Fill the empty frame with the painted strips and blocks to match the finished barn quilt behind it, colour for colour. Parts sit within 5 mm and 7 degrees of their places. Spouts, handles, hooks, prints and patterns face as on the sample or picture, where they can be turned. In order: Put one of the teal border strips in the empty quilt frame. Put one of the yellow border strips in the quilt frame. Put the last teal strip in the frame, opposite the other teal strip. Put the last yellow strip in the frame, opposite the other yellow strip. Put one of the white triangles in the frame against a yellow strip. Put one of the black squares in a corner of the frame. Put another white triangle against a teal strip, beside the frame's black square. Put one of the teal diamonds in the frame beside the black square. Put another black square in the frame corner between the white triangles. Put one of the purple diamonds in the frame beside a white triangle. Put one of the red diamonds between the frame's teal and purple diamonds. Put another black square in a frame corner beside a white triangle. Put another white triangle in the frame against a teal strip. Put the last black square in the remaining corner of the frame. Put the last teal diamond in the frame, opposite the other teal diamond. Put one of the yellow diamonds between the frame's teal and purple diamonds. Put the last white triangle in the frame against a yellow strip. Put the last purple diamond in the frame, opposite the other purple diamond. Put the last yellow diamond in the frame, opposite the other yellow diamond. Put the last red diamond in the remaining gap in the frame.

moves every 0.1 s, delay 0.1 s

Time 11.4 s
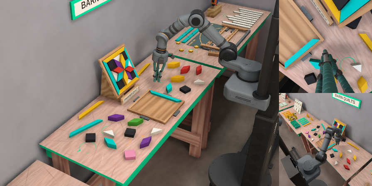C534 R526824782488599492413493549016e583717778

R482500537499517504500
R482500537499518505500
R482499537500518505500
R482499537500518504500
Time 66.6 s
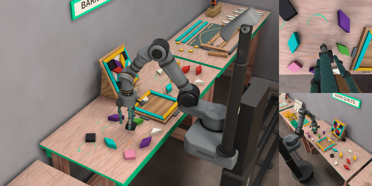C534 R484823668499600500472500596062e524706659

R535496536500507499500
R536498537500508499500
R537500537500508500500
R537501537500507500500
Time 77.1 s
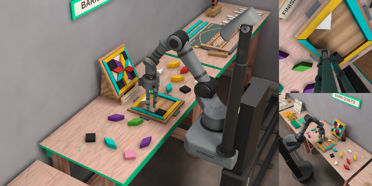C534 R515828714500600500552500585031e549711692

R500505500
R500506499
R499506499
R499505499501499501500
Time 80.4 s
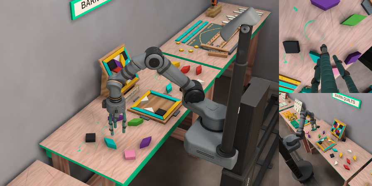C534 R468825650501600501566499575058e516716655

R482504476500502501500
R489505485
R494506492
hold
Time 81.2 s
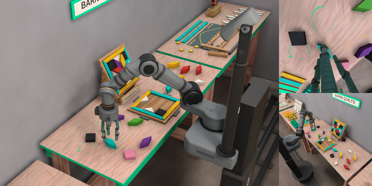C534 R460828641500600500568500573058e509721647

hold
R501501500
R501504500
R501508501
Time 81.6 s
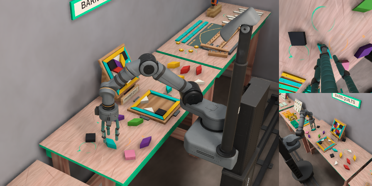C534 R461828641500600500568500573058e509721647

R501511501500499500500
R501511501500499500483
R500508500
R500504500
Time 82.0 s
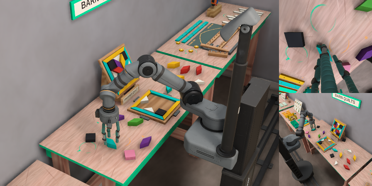C534 R461832641500600500568500574055e508723647

hold
hold
R500500500500500500493
hold
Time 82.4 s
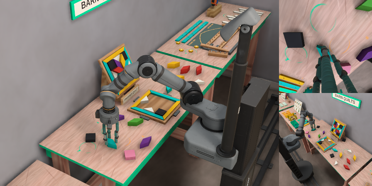C534 R461833641500600500568500574044e508724647

hold
R500495500
R500488500
R500480500
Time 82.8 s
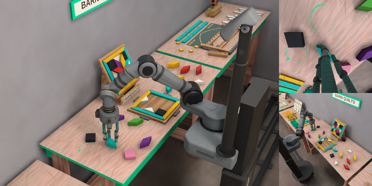C534 R461831641500600500568500574044e508723647

R501474501500501500500
R505476507500503500500
R511482514500505500500
R520488525500509499500
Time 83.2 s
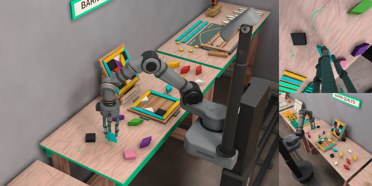C534 R462822643499600500570500572044e512718648

R527492533500512499500
R532496539500514500500
R533499540500514500500
R533500541500514499500
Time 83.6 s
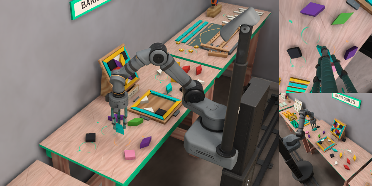C534 R474819658499600500582501558044e522712657

R533500541500515499500
R533500541500515499500
R534499541500515499500e526495525
R533499540500515500500
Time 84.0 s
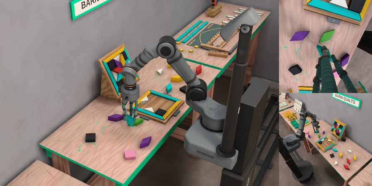C534 R489819675500600500592500539044e532708667

R533500540500514500500
R533500541500514499500
R533500541500515499500
R533500541501515500500
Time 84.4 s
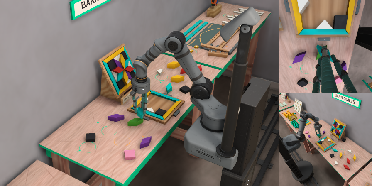C534 R503819693500600499598500518044e543706677

R533501540501514500500
R532502538500514499500
R529504535500513499500
R523507529501510500500
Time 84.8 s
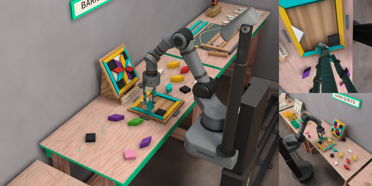C534 R517819709500600499600500496044e553705686

R517509521501507500500
R510509513501505499500
R504508506
R501504502
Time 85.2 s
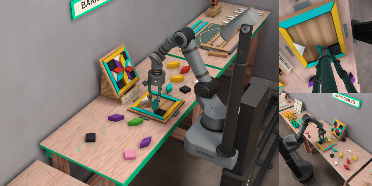C534 R524823718500600500599500486044e556707692

hold
R500500500500500501500
R500500500
hold
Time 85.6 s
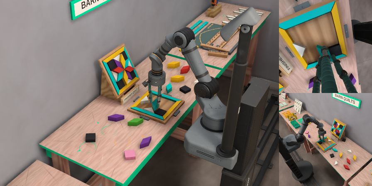C534 R524824718500600500599500486044e556707692

R500500500
R500502499
R500504499
R500505499
R500506499
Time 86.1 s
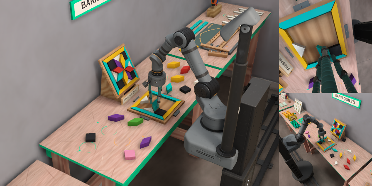C534 R524825718500600500599500486044e555707693

R500506500
R500505500
R500505500
R500505499
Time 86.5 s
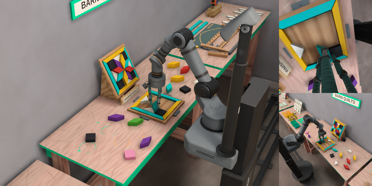C534 R524827717500600500599500486044e554708694

R500505499
R500505499
R500506500
R500505500
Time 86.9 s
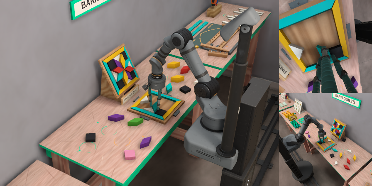C534 R524829717500600500599500486044e553709694

R500503500
hold
hold
R500500500500501500510
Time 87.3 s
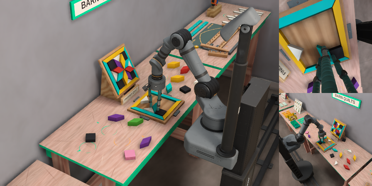C534 R524831717500600500599500486044e552710695

R500500500500501500509
hold
hold
hold
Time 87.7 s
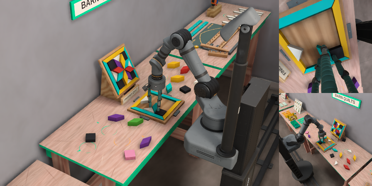C534 R524831717500600500599500485053e552710695

hold
R500495500
R499489499500499500500
R493484495500498500500
R485483491500497500500
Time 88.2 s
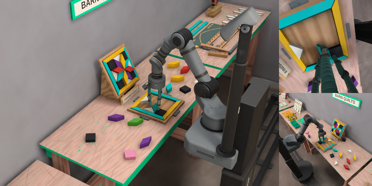C534 R523828717500600500599500486053e553709694

R473487483500494499500
R463492476500491499525
R457497471499490500500
R456499470499490500500
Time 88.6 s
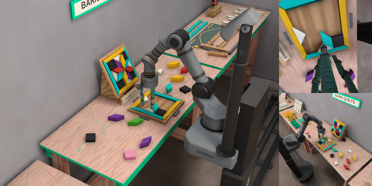C534 R511822709500600500600500496057e549707688

R455500471500489500500
R455500471500489501500
R455500470500490501500
R455500470500490501500
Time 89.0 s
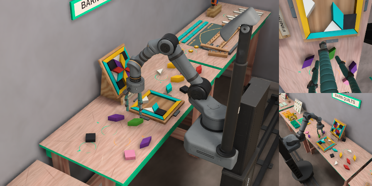C534 R491822696500600500599500512078e535711681

R455500471500489500500e472515484
R455500471500489500500
R455501471500490501500
R455501470500490501500
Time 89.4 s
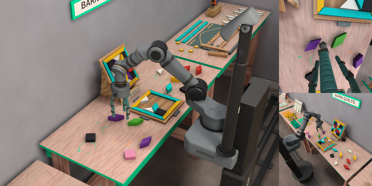C534 R472822683501600500596499527078e522717674

R455500470500489501500
R455500471500489501500
R455500472500490501500
R455501471500490501500
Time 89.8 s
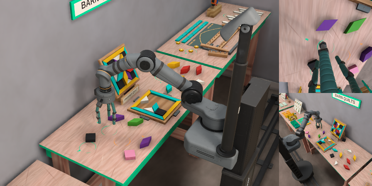C534 R453822670501600500591499542078e508725665

R458504473500490501500
R462507476500491501500
R471511483500494501500
R480514488501496502500
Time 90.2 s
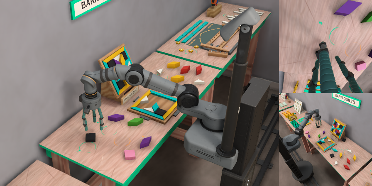C534 R436825659501600499584499554078e494739655

R490513495501498502500
R496510499500499501500
hold
hold
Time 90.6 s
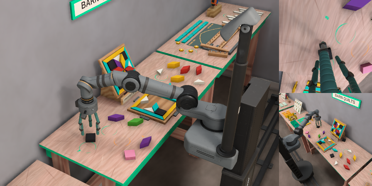C534 R432830657501600500582500557078e490747652

R500500500
hold
R500501500
R500504501
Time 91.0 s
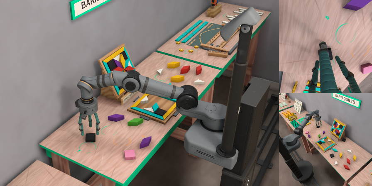C534 R432830657500600500582500557078e490747652

R500507501
R500510501
R500510501500500500480
R500507501
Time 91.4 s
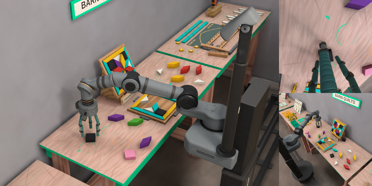C534 R432833658500600500582500557078e490748652

R500504500
hold
hold
hold
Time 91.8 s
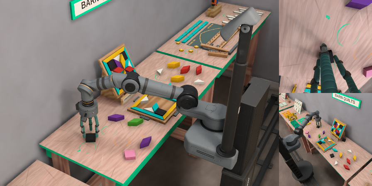C534 R432835658500600500582500557063e489749653

hold
R500500500500500500493
R500500500500500500504
hold
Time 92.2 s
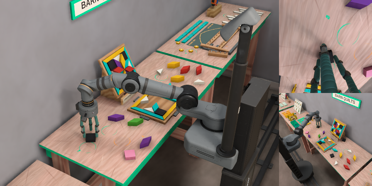C534 R432835658500600500582500557062e489749653

hold
R500494500
R500487500
R500478500
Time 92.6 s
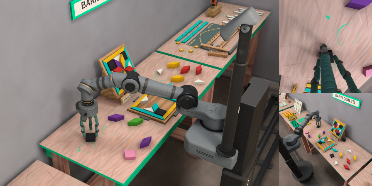C534 R432833658500600500582500557062e490749653

R501473502
R508476509500497500500
R517483517500493500500
R527489528500489500500
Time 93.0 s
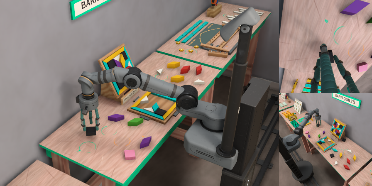C534 R434823660500600500581500559062e492743653

R534493535500487500500
R538496539499485499500
R539499539499484499500e529482531
R539500540500484499500
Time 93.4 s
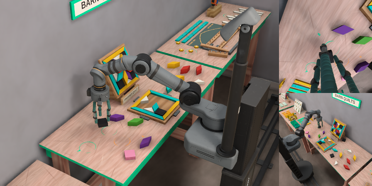C534 R449821675499600500567500575062e503730664

R539500540500485499500
R539500540500485499500
R539500540500484500500
R538500540500484500500
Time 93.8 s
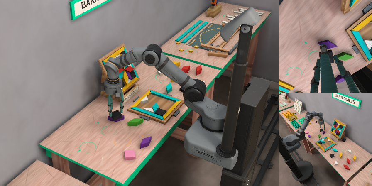C534 R466821693500600500547500588062e516723676

R538500541500484499500
R538500540500484499500
R538500540500485499500
R538501539500485500500
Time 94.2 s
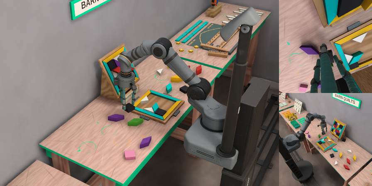C534 R482821710500600500524500597062e528719686

R536503536500486500500
R529507530501488499500
R521509523501491499500
R512510513500495499500
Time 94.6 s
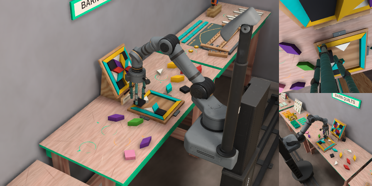C534 R496823724500600500505500600062e537718695

R506509506500498500500
R502505502
hold
hold
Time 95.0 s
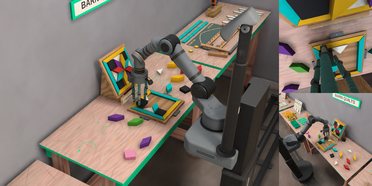C534 R499826727500600500502500600062e539720698

R500500500
R500502500500499500500
R500504501
R500505501
R500505501
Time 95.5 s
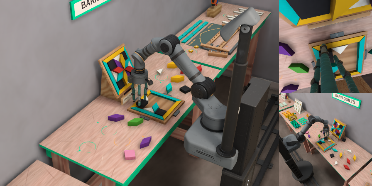C534 R499827727500600500501500600062e538720698

R500505500
R500506500
R499506499
R499505499
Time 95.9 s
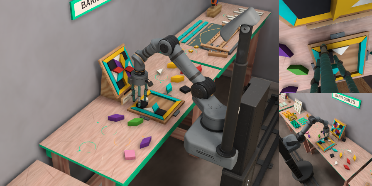C534 R499829727500600500501500600062e538721699

R499505499
R499505500
R499505500
R499504500
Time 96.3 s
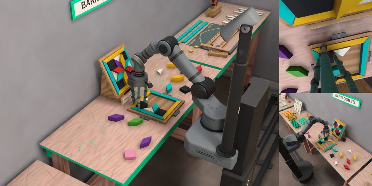C534 R498832727500600500501500600062e537722699

R499503500
hold
hold
R500501500500500500510
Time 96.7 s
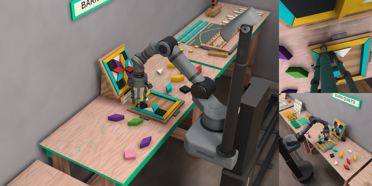C534 R498833727500600500501500600062e536723700

R500501500500500500509
hold
hold
hold
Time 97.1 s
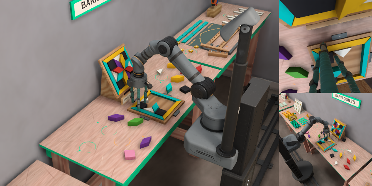C534 R498833727500600500501500600071e536723700

hold
R500494500
R499488499
R494484494
R487484488500499500500
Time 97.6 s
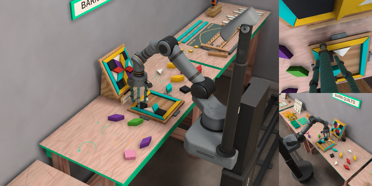C534 R498830727500600500501500600071e537722699

R476488479500497500500
R467492471500496500486
R462496466500495500500
R461498464500495500500
